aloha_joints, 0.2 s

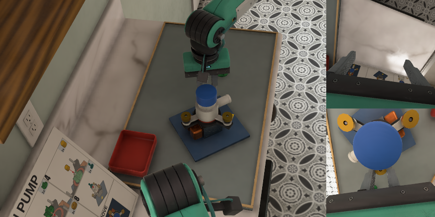R joints 93 55 -94 110 -89 88 -45, 551 -279 112, 0 0 -100, 99 16 0, 25. L joints 90 40 -76 103 -87 104 -117, 574 183 210, 0 0 -100, 0 100 0, 110. Torso joints 690. Base. Camera 495 464 980, 15 -60 -78, -99 -11 -10
[1.570, 0.706, -1.323, 1.796, -1.517, 1.811, -2.045, 1.00, 1.623, 0.962, -1.648, 1.912, -1.558, 1.529, -0.784, 0.23, 0.690, 0.000, 0.000, 0.000]

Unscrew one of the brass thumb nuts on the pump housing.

[1.574, 0.707, -1.324, 1.797, -1.514, 1.811, -2.044, 1.00, 1.622, 0.965, -1.642, 1.914, -1.550, 1.528, -1.282, 0.00, 0.689, 0.000, 0.000, 0.000]
